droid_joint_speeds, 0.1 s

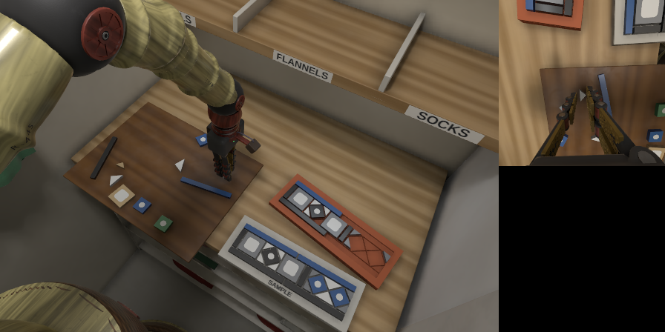R joints -1 27 37 82 0 34 -88, 621 9 56, 0 -1 -100, -100 2 0, 20. Torso joints 263. Base. Camera 193 -290 845, 49 27 -83, 52 -85 3

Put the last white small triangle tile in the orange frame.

[-0.03, 0.03, 0.01, -0.01, 0.00, -0.04, -0.04, 0.85, 0.000, 0.000, 0.000, 0.00]
